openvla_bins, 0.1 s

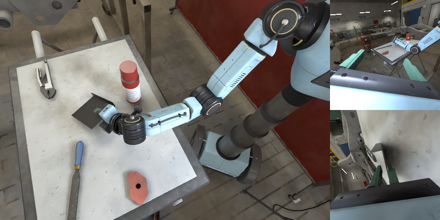R -244 13 679, -72 -22 65, 37 68 64, 17. L 505 193 362, -99 -13 8, 14 -63 76, 110. Camera 1714, 6 -47 -88

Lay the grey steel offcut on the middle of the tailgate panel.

129 131 132 126 131 126 105 128 128 128 128 128 128 255
